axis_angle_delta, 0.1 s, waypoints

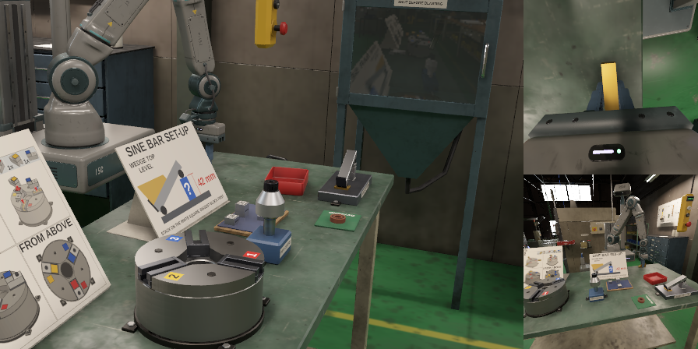R 307 237 19, 0 0 -100, -100 8 0, 22. Base. Camera 1013 -1319 519, -31 90 -29, 94 33 4

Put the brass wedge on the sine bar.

position: 2.2 -0.3 3.5; rotation: -0.13 0.00 -0.99 7.1; gripper: 0.0
base: 0.1 0.0 0.0
